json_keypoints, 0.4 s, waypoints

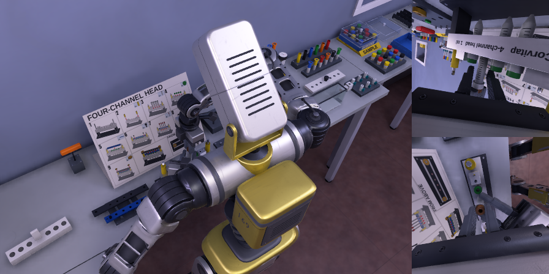R 349 -4 159, 0 0 -100, -100 -3 0, 18. L 348 -4 123, 75 -61 -26, 63 77 0, 27. Base. Camera -383 428 1216, 54 -37 -76, -53 -84 3
{"right": {"points": [348.9, -4.5, 279.1, 367.6, -3.9, 159.1, 330.0, -5.1, 159.1]}, "left": {"points": [258.0, 69.7, 154.1, 362.4, 14.2, 122.9, 332.9, -21.8, 123.0]}, "base": [0.0, 0.0, 0.000]}

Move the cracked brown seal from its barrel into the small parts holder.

{"right": {"points": [349.1, -4.7, 279.1, 358.8, -4.1, 159.1, 338.8, -4.8, 159.2]}, "left": {"points": [258.2, 70.8, 154.0, 353.8, 4.4, 123.0, 341.0, -11.0, 122.9]}, "base": [-0.6, 0.0, 0.000]}
